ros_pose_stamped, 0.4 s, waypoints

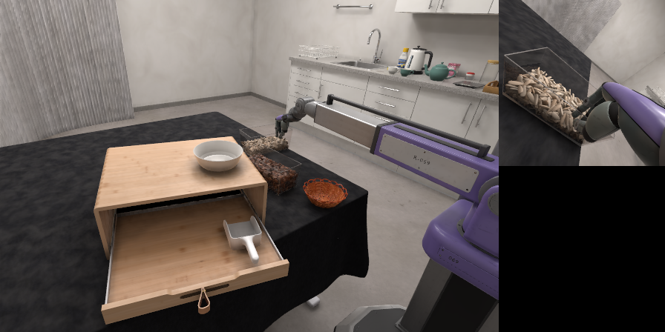R -25 -872 89, -1 -14 -99, -11 -98 14, 0, tips 16 39 122, 27 51 120, 3 52 123, -12 53 119, -27 55 107. Camera 849 60 594, -53 -70 -47, -81 58 4
pose: {position: {x: -0.0248, y: -0.8722, z: 0.0892}, orientation: {x: 0.996, y: -0.057, z: -0.003, w: 0.071}}
gripper: {position: 0.0000}
thumb: {thumb_x: 0.0164, thumb_y: 0.0394, thumb_z: 0.1215}
index: {index_x: 0.0270, index_y: 0.0513, index_z: 0.1201}
middle: {middle_x: 0.0032, middle_y: 0.0518, middle_z: 0.1229}
ring: {ring_x: -0.0120, ring_y: 0.0525, ring_z: 0.1193}
little: {little_x: -0.0272, little_y: 0.0552, little_z: 0.1072}

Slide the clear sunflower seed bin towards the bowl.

pose: {position: {x: -0.0116, y: -0.8571, z: 0.0892}, orientation: {x: 0.991, y: -0.110, z: -0.007, w: 0.070}}
thumb: {thumb_x: 0.0190, thumb_y: 0.0690, thumb_z: 0.1053}
index: {index_x: 0.0200, index_y: 0.0373, index_z: 0.1142}
middle: {middle_x: 0.0051, middle_y: 0.0425, middle_z: 0.1179}
ring: {ring_x: -0.0117, ring_y: 0.0479, ring_z: 0.1175}
little: {little_x: -0.0272, little_y: 0.0554, little_z: 0.1074}
